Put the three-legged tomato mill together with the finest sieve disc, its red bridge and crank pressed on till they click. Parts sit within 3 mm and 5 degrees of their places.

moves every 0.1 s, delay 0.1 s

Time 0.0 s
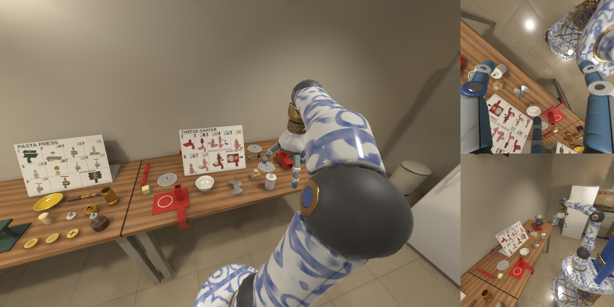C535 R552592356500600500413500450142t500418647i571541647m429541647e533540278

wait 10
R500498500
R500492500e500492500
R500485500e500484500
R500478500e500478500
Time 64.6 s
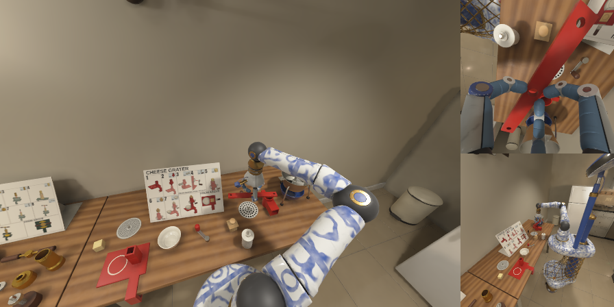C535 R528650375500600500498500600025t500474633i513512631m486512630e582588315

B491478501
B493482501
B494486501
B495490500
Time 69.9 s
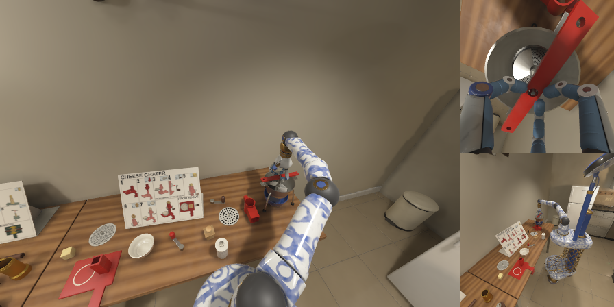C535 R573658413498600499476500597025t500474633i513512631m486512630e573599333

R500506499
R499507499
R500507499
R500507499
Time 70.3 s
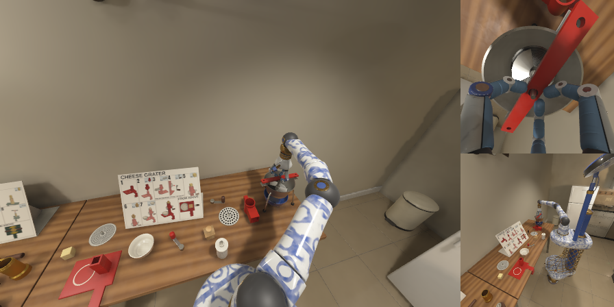C535 R573660413497600499475500597025t500474633i513512631m486512630e573600332

R500506499
R500505500
R500503500
hold
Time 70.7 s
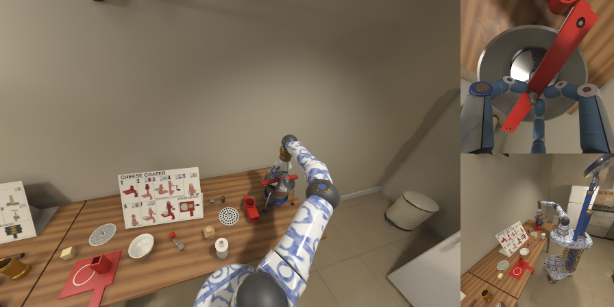C535 R573663413497600499475500597025t500474633i513512631m487512630e574601332

R500500500
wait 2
Rt500505497i498496498m502497498
R500499500t500501500i499500500m501500500
Rt500499500i501500500m499500500
Rt500498500i502501500m498501500
R500499500t500498499i503501500m497501500
R500498500t500497499i503502500m497502500
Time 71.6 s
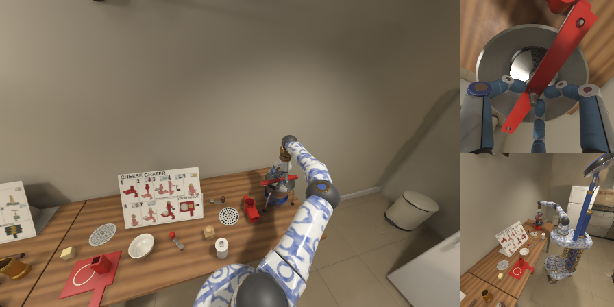C535 R573663413497600499475500597028t500472634i514513631m486513630e574601332

R500496500t500494500i510504501m490504501
R500494499501500499500t500495500i511504502m489503503
R500492497t500497500i510502502m490502503
R502492494500500498500m494501502
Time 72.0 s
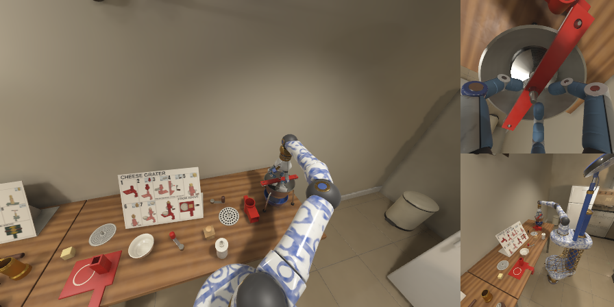C535 R573662413498600500475499597044t500467633i523516632m477516631e574600332

R503496488t500501500i503500501
R504501484m498500500
R504507487
R502512495i501500500
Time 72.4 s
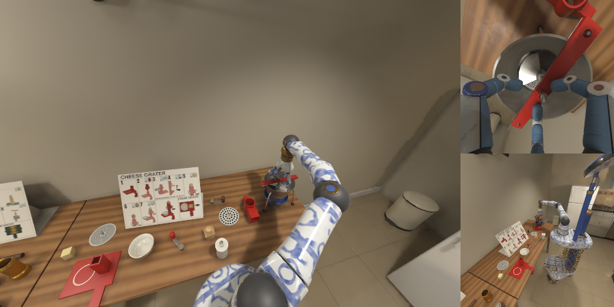C535 R574661408500600500475500597048t500467633i527516633m473516633e577598328

R500513500
R500515500m500501502
R500517499i501501503
R500518500i502502504m500502504
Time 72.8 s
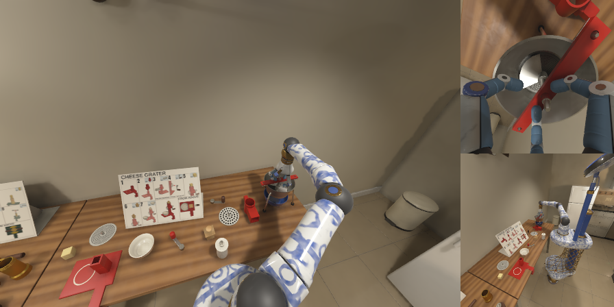C535 R575663408500600501475499597048t500468633i527515630m472515630e579598327

R501518500i502502505m500502505
R501519500498500500500i502502507m500503507e499503502
R500520499e499502502
R500519499i502503508m500504508e498501503
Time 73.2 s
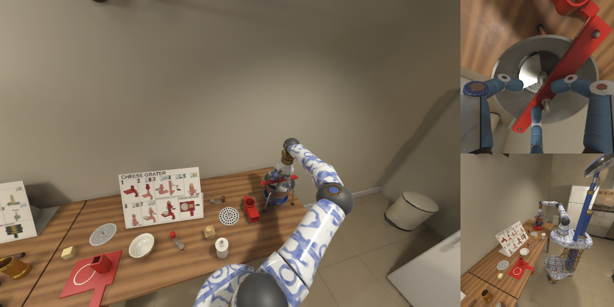C535 R575663409500600503475497597048t500468633i528515629m472515629e579598327

R501513499i503503509m500504509
R501502502500500500500i503504509
Ri503504509m500504509
hold
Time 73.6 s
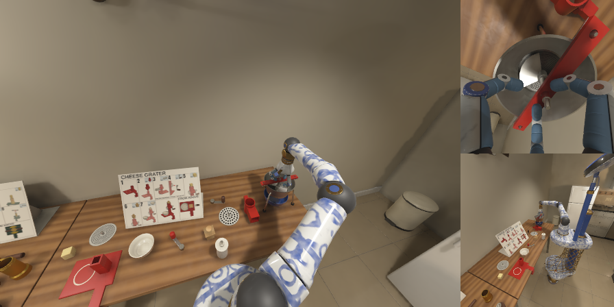C535 R575662408500600504475496597047t500468633i528514633m474514634e579595325

Ri503505505m497505505
Rm497506503
R499508502i503506504m496506503
R499507502i503506503m496506502
R500506502m496507502
R500505501i504507502m496507501
R500504501m495506501
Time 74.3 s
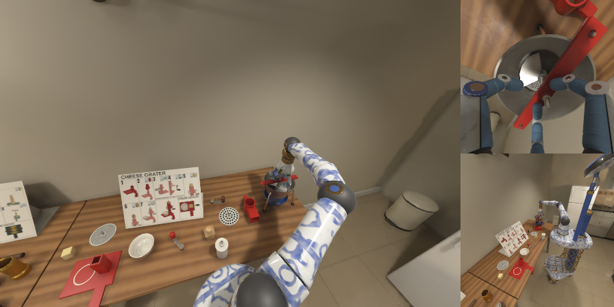C535 R575661408500600503475497597048t500468633i528515635m473517635e579595325

R499503501i504507501m495505500
R499502501
R500501501m497502500
R500500501499500500500i503503501m498500500
R499499501497500500500i502502500m500498499
